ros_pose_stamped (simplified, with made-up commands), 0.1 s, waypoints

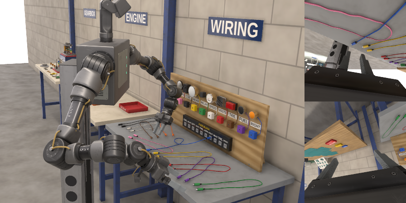R 448 -474 233, 80 22 -57, -27 96 0, 110. L 276 354 103, -35 -56 -75, 85 -53 0, 30. Base. Camera 479 -1631 865, -12 96 -27, 99 13 3
right_pose: {position: {x: 0.4476, y: -0.4741, z: 0.2327}, orientation: {x: -0.119, y: 0.877, z: 0.061, w: 0.462}}
right_gripper: {position: 0.1100}
left_pose: {position: {x: 0.2758, y: 0.3538, z: 0.1029}, orientation: {x: 0.818, y: 0.454, z: -0.308, w: 0.173}}
left_gripper: {position: 0.0297}
base: {forward: 0.0000, left: 0.0000, turn_left: 0.000}

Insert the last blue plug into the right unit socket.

right_pose: {position: {x: 0.4472, y: -0.4742, z: 0.2330}, orientation: {x: -0.116, y: 0.876, z: 0.066, w: 0.464}}
left_pose: {position: {x: 0.2499, y: 0.3202, z: 0.0829}, orientation: {x: 0.883, y: 0.316, z: -0.327, w: 0.118}}
base: {forward: -0.0002, left: 0.0000, turn_left: 0.000}
